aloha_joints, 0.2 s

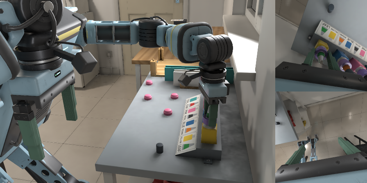R joints 134 72 -72 131 115 -110 65, 341 -314 271, 0 0 -100, 0 -100 0, 110. L joints 118 10 -87 63 88 -91 -112, 611 50 110, 0 -1 -100, -26 97 -1, 39. Torso joints 370. Base. Camera 581 -666 515, -23 88 -41, 97 23 -5
[2.060, 0.175, -1.526, 1.107, 1.533, -1.587, -1.949, 0.36, 2.335, 1.256, -1.253, 2.294, 2.014, -1.920, 1.131, 1.00, 0.370, 0.000, 0.000, 0.000]

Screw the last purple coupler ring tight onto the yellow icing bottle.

[2.074, 0.174, -1.539, 1.104, 1.550, -1.585, -2.421, 0.28, 2.342, 1.254, -1.248, 2.292, 2.020, -1.925, 1.134, 1.00, 0.368, 0.000, 0.000, 0.000]
